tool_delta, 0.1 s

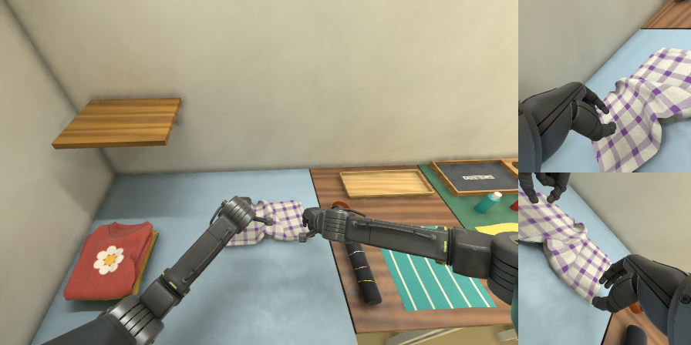R 153 643 375, 0 100 0, -16 0 99, 24, tips 13 21 105, 17 57 105, 3 57 105, -11 58 102, -24 59 92. L -41 637 414, 0 100 4, 1 4 -100, 9, tips 13 -24 103, 14 -54 104, 5 -36 61, -8 -34 55, -18 -33 50. Base. Camera 705, 0 72 70, 100 0 0

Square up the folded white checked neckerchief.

R500500500500500500499t500499500i500500500m500500500l500500500 L472526500498500496504t499503502i499496501m500500501r500500501l500500500 B500500500
